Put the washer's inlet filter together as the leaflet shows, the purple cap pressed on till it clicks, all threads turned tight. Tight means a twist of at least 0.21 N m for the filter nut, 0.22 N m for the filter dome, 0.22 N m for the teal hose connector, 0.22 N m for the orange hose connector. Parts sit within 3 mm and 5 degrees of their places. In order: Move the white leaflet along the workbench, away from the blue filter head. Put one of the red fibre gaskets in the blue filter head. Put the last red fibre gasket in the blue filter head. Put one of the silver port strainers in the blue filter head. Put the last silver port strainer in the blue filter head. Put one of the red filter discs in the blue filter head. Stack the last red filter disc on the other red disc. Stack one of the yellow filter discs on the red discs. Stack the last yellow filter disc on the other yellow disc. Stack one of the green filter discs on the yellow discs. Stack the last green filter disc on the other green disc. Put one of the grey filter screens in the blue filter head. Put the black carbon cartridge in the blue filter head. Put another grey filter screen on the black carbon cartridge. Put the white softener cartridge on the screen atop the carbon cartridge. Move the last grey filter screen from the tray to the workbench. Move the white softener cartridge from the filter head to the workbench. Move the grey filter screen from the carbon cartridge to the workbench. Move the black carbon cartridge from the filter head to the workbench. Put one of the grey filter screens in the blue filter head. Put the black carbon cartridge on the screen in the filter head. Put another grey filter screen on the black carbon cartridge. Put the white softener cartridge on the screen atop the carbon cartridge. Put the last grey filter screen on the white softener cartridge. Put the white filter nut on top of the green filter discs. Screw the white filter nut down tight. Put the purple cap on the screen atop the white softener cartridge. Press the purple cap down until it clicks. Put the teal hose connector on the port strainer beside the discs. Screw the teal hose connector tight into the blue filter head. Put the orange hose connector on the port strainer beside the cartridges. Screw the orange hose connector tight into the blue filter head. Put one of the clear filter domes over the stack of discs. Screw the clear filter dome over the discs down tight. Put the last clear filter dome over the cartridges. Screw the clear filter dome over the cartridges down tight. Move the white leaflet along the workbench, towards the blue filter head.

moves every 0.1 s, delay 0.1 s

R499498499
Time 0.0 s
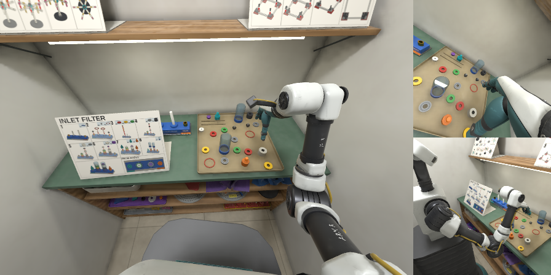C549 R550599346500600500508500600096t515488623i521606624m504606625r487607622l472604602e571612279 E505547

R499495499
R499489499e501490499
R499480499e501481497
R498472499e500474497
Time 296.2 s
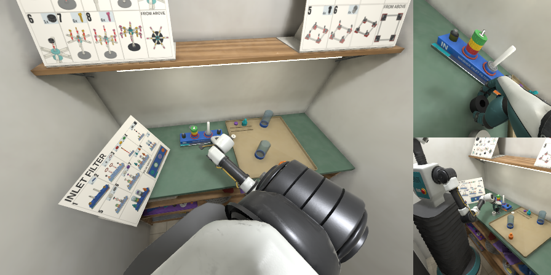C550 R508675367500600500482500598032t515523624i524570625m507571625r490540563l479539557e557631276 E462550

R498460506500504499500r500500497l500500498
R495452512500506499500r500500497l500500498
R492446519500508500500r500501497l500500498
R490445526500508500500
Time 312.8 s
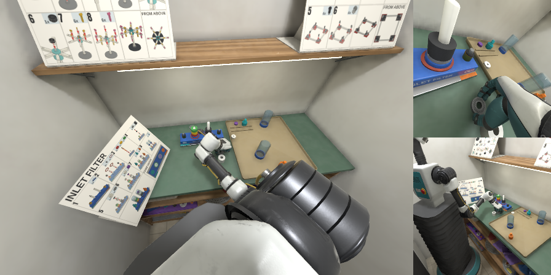C550 R518679368499600501575500566035t514519625i523569625m507569625r490540563l479539558e537634279 E462550

R500501499
R500500499t500506499r499501499l500501499
R500499499
hold
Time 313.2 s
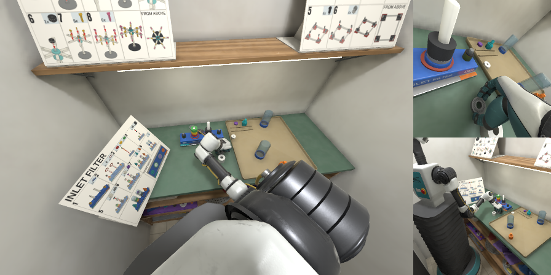C550 R518679367500600500575500566034t515520624i524569626m507569625r490541561l479540555e537634279 E462550

R500498499m500497499r500500499
R500497499
R499496499
R499495499
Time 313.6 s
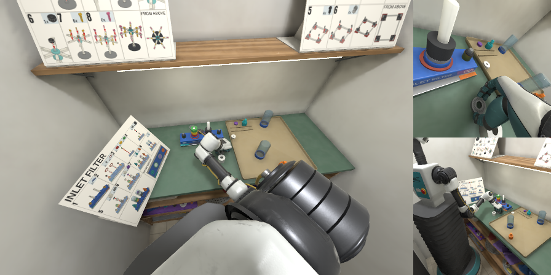C550 R519678367500600500576500566034t515520624i524569626m507569625r490541561l479540555e537634279 E462550

R499494499
R499493500
R500492500
R500491500
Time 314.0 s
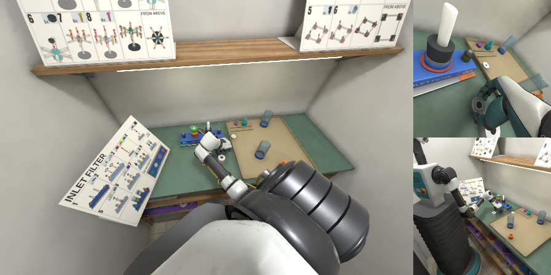C550 R518677367500600500576500566034t515520624i524569626m507569625r490541561l479540555e537634279 E462550

R499492499
R499493499
Ri500497499
hold
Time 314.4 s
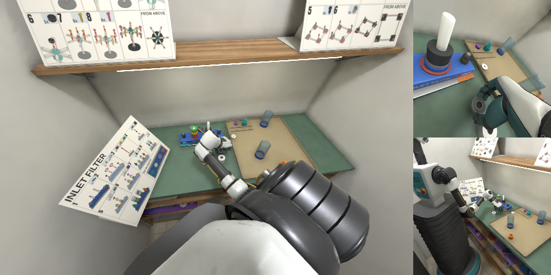C550 R518674367500600500576500566034t515520624i524569626m507569625r490541561l479540555e538634279 E462550

hold
R499483501
R498467502
R495454507
